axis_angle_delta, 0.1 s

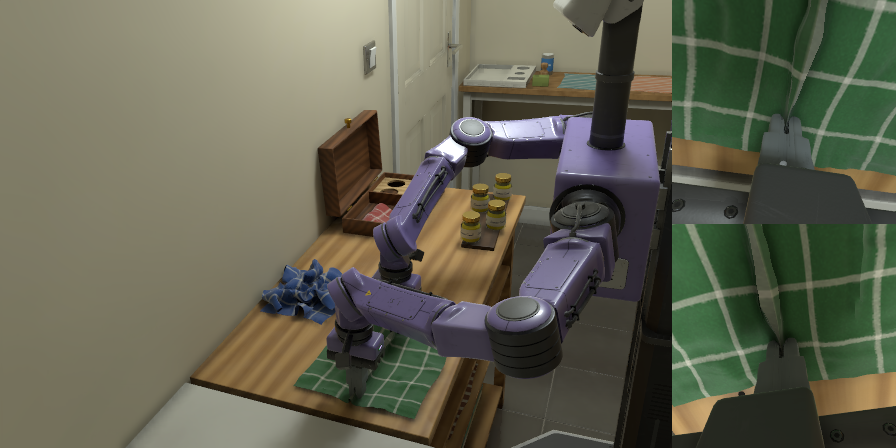R 420 183 813, 0 1 -100, 100 -6 0, 2. L 434 395 813, 1 1 -100, -100 6 -1, 2. Base. Camera 77 1286 1642, 35 -82 -45, -93 -36 -7

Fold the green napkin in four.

right position: 0.1 0.0 -0.3; rotation: 0.08 0.94 -0.34 0.1; gripper: 0.2
left position: 0.0 0.0 -0.3; rotation: -0.47 0.87 0.17 0.2; gripper: 0.4
base: 0.0 0.0 0.0
